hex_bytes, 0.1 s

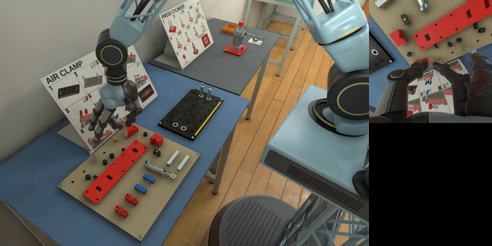R -183 579 605, -2 100 0, -86 -1 -50, 7, tips 0 -17 175, 30 102 173, 0 14 177, -30 102 173. Camera 1547, 3 68 73, 100 -5 0

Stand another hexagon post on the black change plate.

7F068D7F07EB7EE7FBFFF800800800800800800800800800800800800
